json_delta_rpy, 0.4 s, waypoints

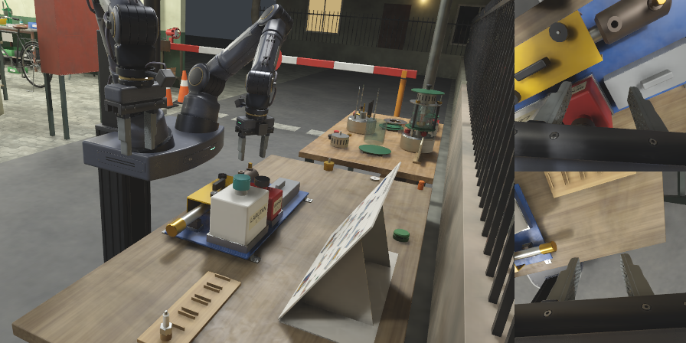R 351 -540 336, 0 0 -100, -17 -99 0, 48. L 372 -35 187, -4 2 -100, 53 85 -1, 67. Base. Camera 877 -1170 592, -37 86 -35, 91 41 7

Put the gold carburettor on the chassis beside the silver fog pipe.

{"right": {"position": {"x": -0.1, "y": 0.0, "z": 0.1}, "rotation": {"roll": -0.1, "pitch": 0.0, "yaw": 0.0}}, "left": {"position": {"x": 30.8, "y": 149.7, "z": 3.1}, "rotation": {"roll": 1.9, "pitch": 2.0, "yaw": 19.2}}, "base": {"forward": 0.0, "left": -0.1, "turn_left": 0.0}}
